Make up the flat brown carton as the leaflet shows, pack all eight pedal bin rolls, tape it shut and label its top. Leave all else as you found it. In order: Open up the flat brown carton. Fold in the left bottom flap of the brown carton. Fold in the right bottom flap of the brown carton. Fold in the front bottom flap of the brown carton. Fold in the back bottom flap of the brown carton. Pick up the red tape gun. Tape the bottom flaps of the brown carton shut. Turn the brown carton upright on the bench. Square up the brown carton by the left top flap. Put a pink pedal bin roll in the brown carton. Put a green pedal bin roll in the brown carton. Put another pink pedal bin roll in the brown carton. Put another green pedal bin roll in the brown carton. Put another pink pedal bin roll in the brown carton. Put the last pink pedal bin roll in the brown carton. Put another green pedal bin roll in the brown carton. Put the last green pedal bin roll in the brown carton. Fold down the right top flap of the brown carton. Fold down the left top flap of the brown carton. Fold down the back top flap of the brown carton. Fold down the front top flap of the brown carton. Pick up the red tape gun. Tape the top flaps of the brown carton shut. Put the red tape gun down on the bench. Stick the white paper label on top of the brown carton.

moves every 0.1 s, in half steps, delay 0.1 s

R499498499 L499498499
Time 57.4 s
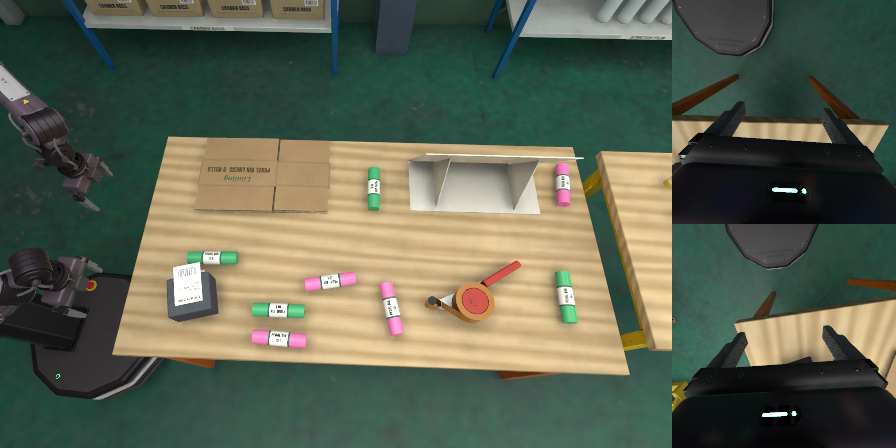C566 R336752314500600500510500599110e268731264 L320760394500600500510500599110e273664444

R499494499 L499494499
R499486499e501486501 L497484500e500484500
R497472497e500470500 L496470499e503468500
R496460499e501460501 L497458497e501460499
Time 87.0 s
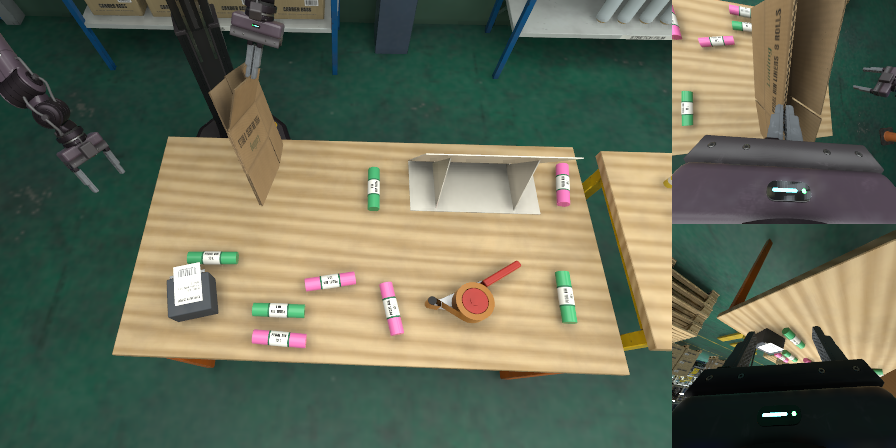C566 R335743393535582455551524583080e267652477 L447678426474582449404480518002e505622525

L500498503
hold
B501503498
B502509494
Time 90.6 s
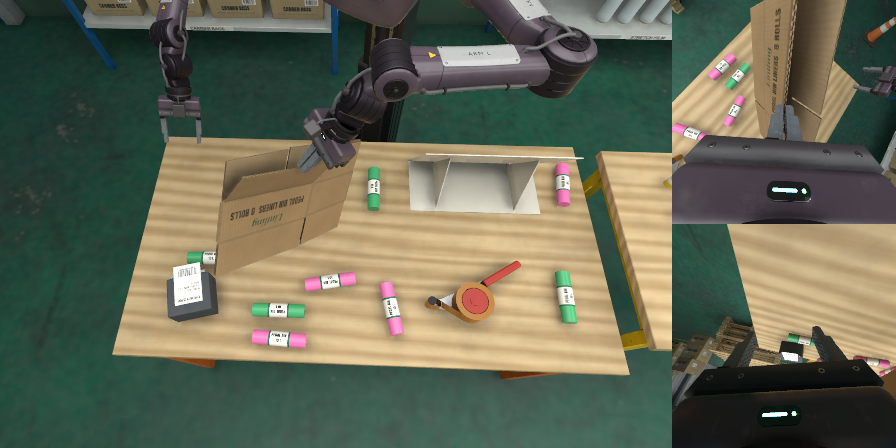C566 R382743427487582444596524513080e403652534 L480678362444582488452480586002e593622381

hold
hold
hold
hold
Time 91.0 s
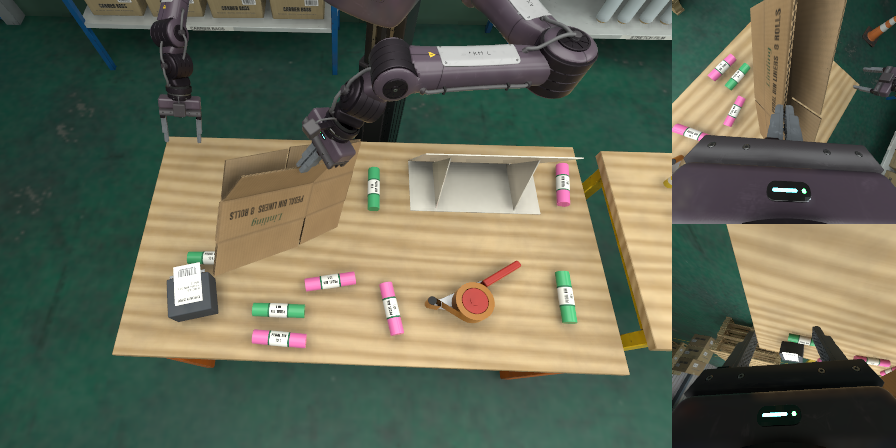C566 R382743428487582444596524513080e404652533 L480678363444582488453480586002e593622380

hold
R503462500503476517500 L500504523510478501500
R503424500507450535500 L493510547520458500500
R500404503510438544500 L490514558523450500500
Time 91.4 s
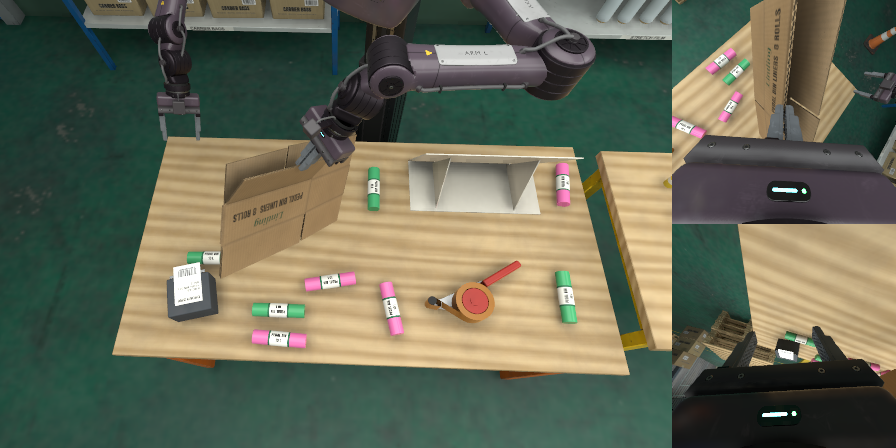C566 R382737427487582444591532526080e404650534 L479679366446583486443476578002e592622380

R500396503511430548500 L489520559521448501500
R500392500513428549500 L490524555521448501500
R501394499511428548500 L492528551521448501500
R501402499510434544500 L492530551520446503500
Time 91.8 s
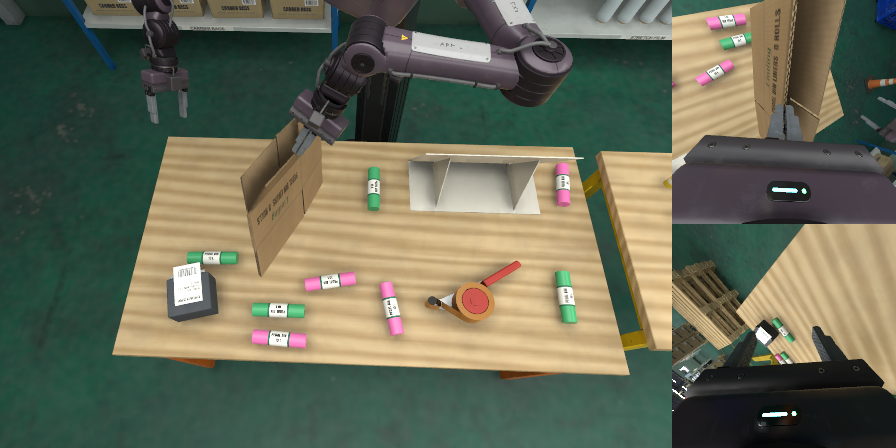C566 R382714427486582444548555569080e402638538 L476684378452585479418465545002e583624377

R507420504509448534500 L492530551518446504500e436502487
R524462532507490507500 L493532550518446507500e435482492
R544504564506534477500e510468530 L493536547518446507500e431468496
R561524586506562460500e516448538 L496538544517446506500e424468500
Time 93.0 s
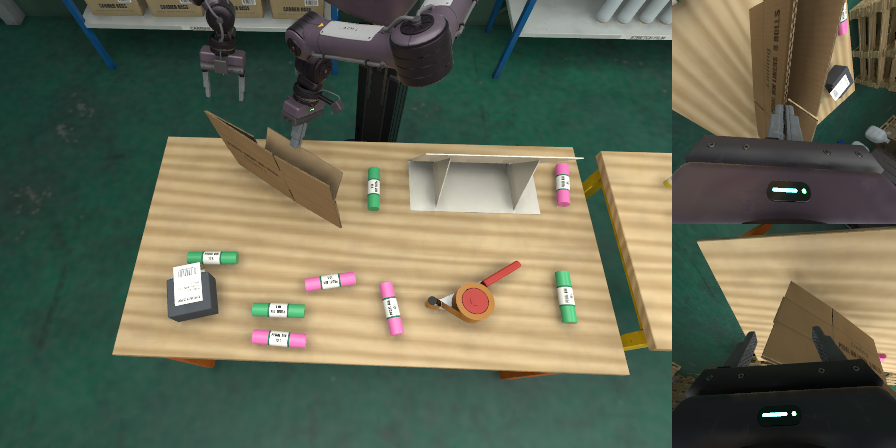C566 R421718444484592464599513490080e402637539 L471714402475589461447454429002e535617381

R568516440487564482500 L504506507501490504500e489502506
R544508467491538489500 Le497502500
R518500490
hold
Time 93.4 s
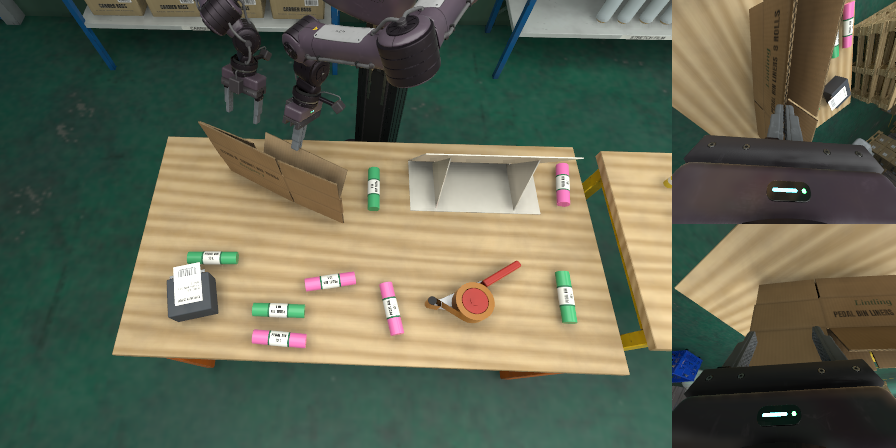C566 R432721433481591464588500453080e403655519 L471717403476588460455453424002e530618383

R500500503
R500496500500498500476 L501498501
R503468494501472504500
R506436489501442507500
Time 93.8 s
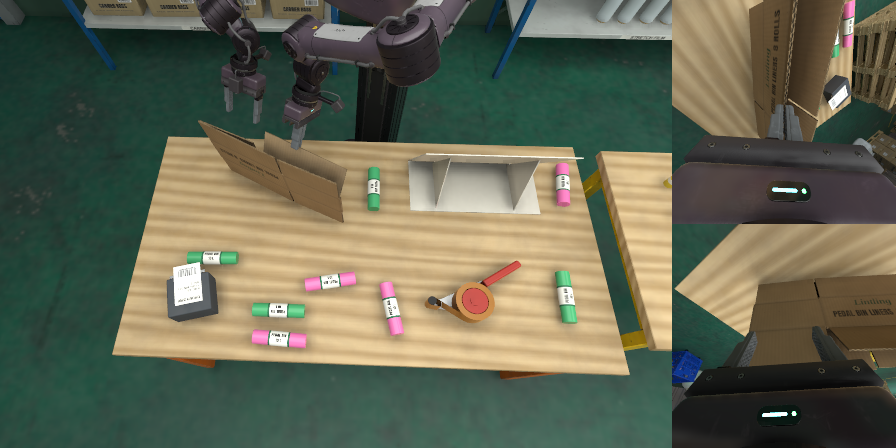C566 R432720433482591464590500456080e403655519 L471717403476588460455453424002e530619383

R508440475501430510500
R513464462501426510500
R514482452503424508500
R515490448501424510500
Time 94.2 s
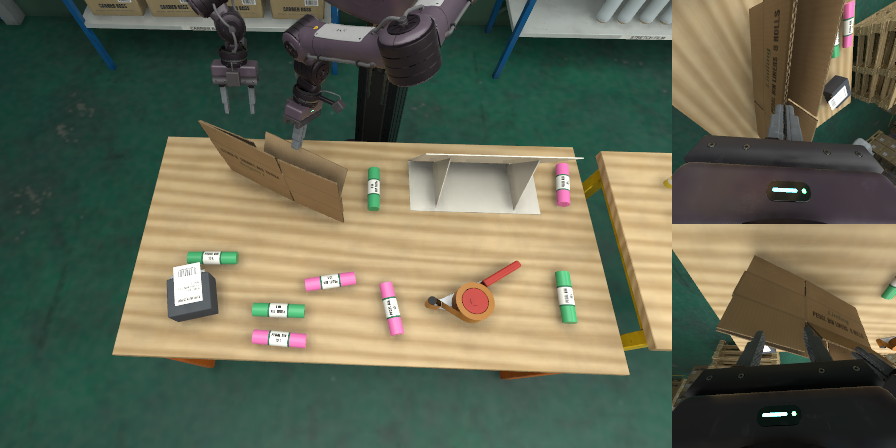C566 R433710426497591459599507509056e401650520 L471717403476588460455453424002e530619383

R515494448501424510500
R515494450501424510500e497494441
R517494452501426510500e493472431
R515496453503428508500e496470428
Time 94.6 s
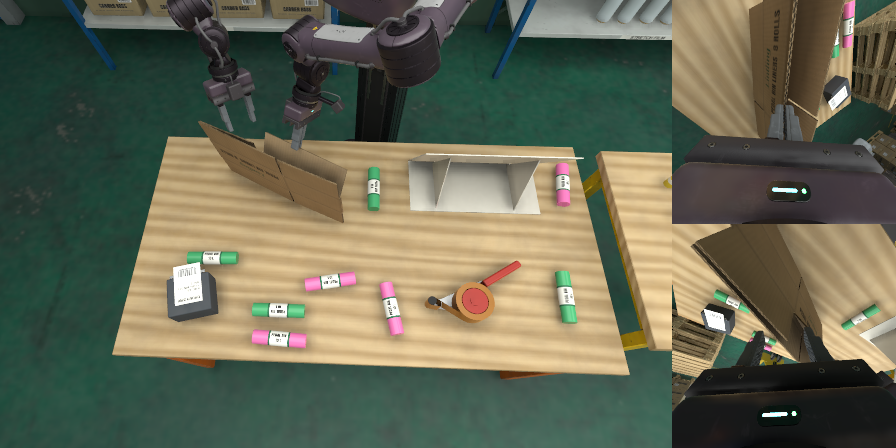C566 R436709414514592464577513563056e400650509 L471717403476588460455453424002e530619383

R513504465504442504500e503478432
R510518479508462497500e505484443
R507532493514480494500e507486453
R506538503517494491500e508488458
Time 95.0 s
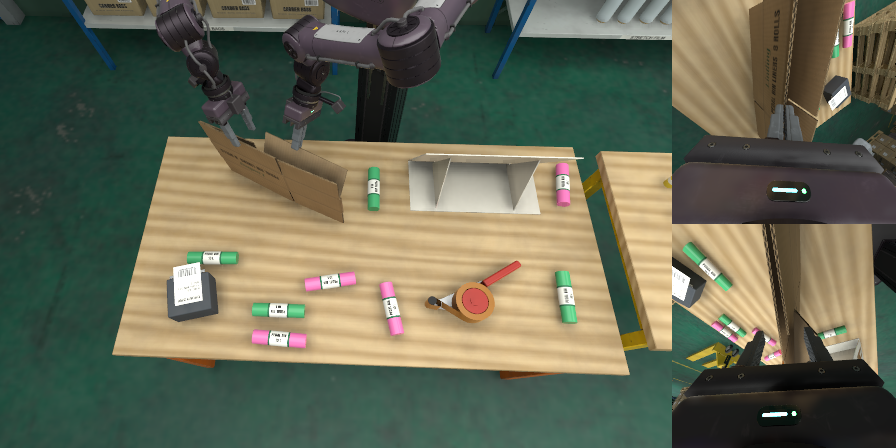C566 R438711407525594476548509587056e400644495 L471717403476588460455453424002e530619383

R506538506517500491500e508490463
R504534504513500493500e508492466
R504530501511500494500e508490469
R506528503511500494460e510492467
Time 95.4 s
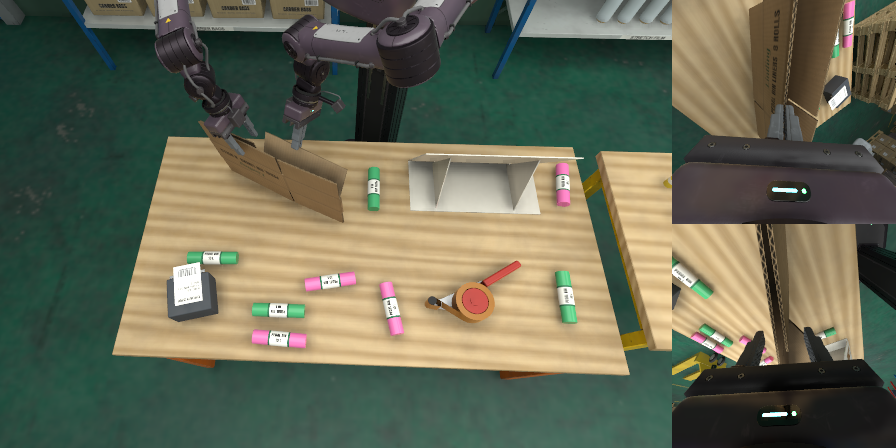C566 R439720408532594488546496589056e401642488 L471717403476588460455453424002e530618383

R504516501506500497460e507496479
R503504503500500500460e501496493
R503498503500500500460
R503498503500500500462
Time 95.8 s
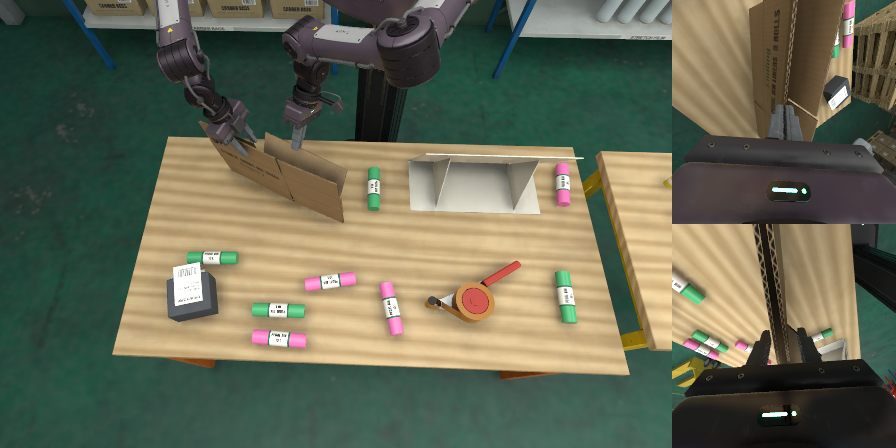C566 R439723408534594491546491588031e402640485 L471717403476589460455453424002e530619383

hold
hold
hold
hold
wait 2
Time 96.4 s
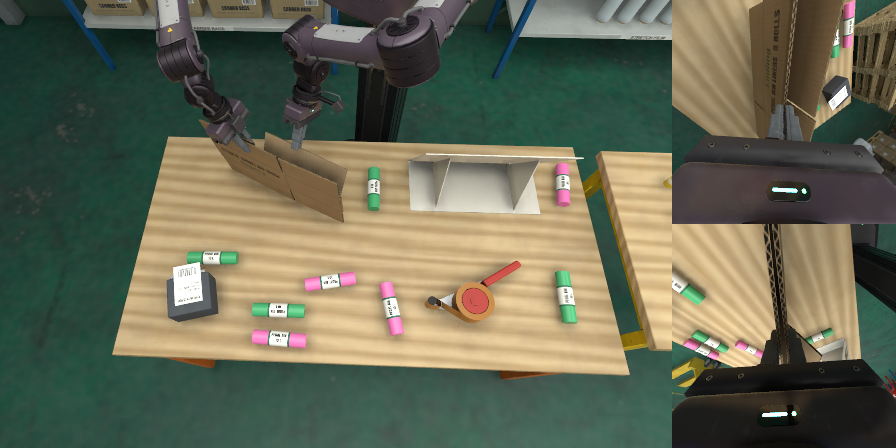C566 R439723408534594491546491588011e402640484 L471717403476589460455454424002e530619383

L503498500500500500540
L503498500500500500540
L503498500499498501540
L503498500499498501540
L503498503500500500539
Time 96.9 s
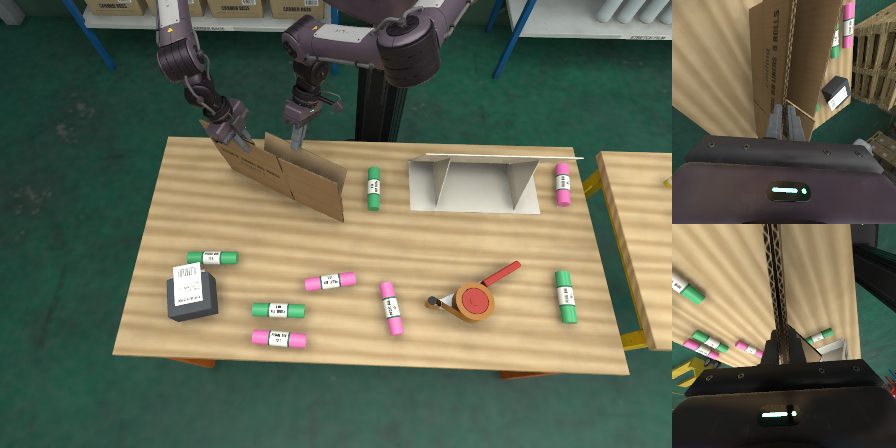C566 R439723408534594492546491588011e402640485 L471717403476588460455453424014e530619383

hold
hold
hold
hold
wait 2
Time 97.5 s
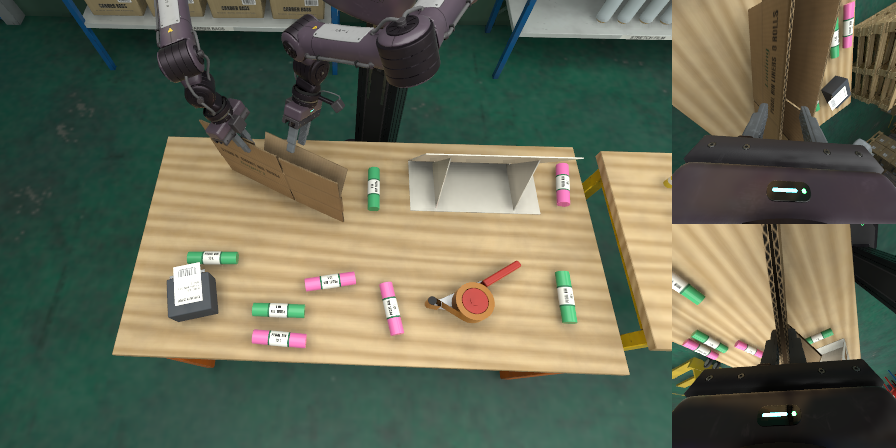C566 R439723408534594492546491588011e402640484 L471716403477589460455454424046e530619383

hold
L506500503
L507500501
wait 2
L501510496499500499485
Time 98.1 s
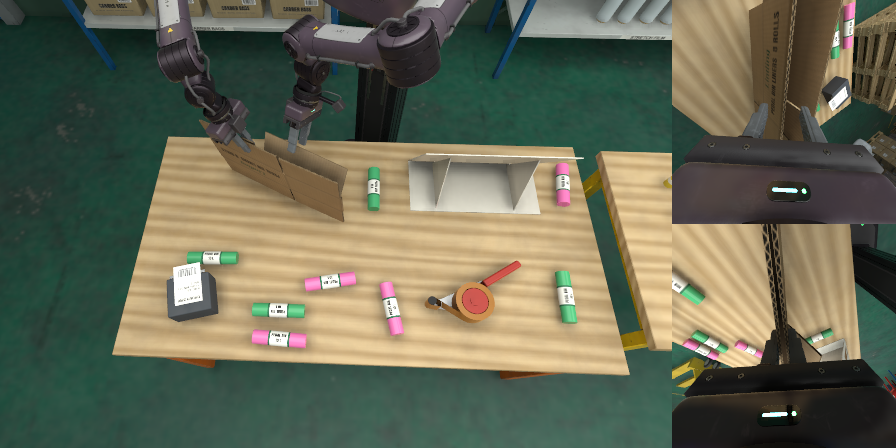C566 R439723408534594492546491588011e402640484 L472717403477589460455454424046e530619383

L500522492
L499526490497498500500
L500524489496496499500
L503514494
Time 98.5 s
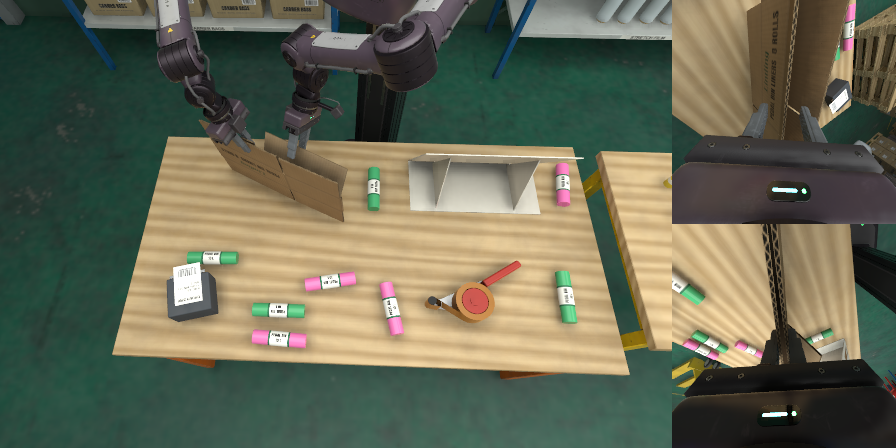C566 R439723408534594492546491588011e402640484 L471722401478588458456453424046e529621384

L503502500500500500500
L503498503
hold
L503498500500500500469
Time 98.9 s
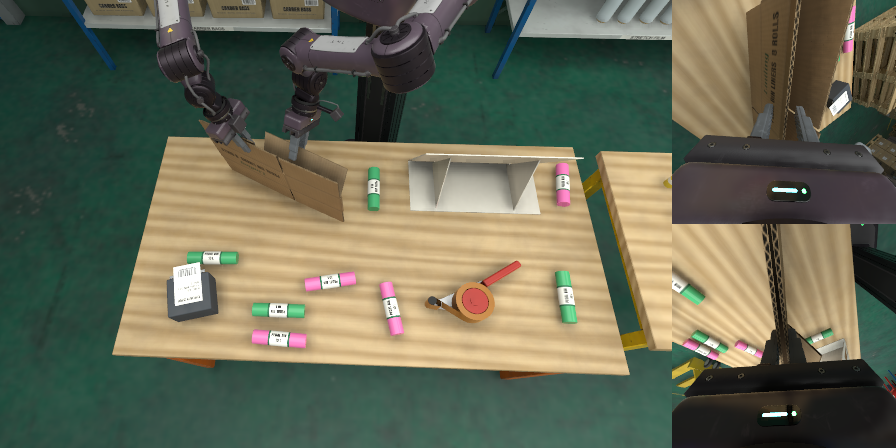C566 R439723408534594491546492588011e402640484 L471723400479588458456453424031e529622384

hold
hold
hold
L503498503
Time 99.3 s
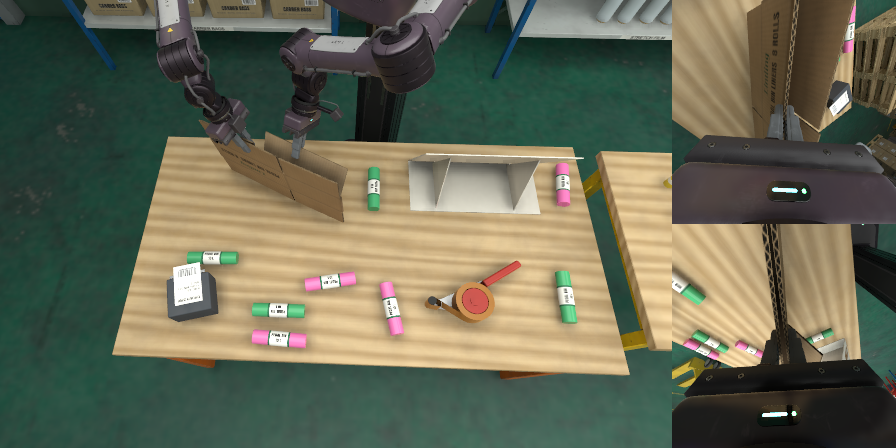C566 R439723408534594491546492588011e402640484 L471723400479588458455453424003e529622384

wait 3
R503498503500500500540
R503498503500500500540
R504498501500500500540
R504498501500500500540
R504498501500500500540
